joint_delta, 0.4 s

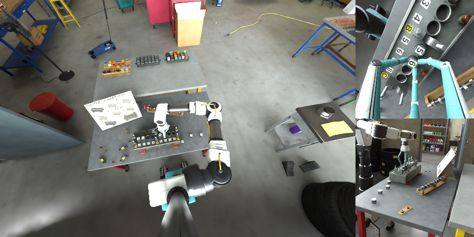R joints 83 25 -95 100 -98 83 -103, 436 15 141, 0 1 -100, 100 -2 0, 25, tips 0 -28 199, 13 7 199, -12 7 198. Torso joints 439. Base. Camera 44 -20 1144, 45 -10 -89, -23 -97 0

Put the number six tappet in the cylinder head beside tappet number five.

R490499493496488491497485t500518495i480485491m517486492 B500500500
